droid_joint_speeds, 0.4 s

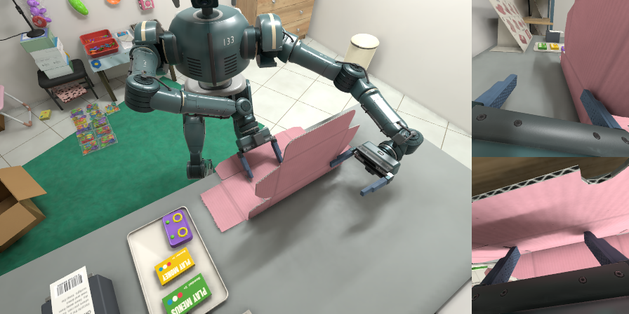R joints 98 -3 -112 101 -143 67 -78, 469 145 18, 72 32 -62, -41 91 0, 110. L joints 65 58 -63 52 -25 77 -100, 581 357 94, 35 -91 -20, -93 -32 -16, 110. Torso joints 252. Base. Camera 907 11 661, -61 5 -79, 10 99 -2

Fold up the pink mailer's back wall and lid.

[0.00, 0.00, 0.00, 0.00, 0.00, 0.00, 0.00, 0.00, 0.21, 0.16, -0.22, 0.49, -0.52, -0.19, 0.38, 0.00, 0.000, 0.000, 0.000, 0.000]
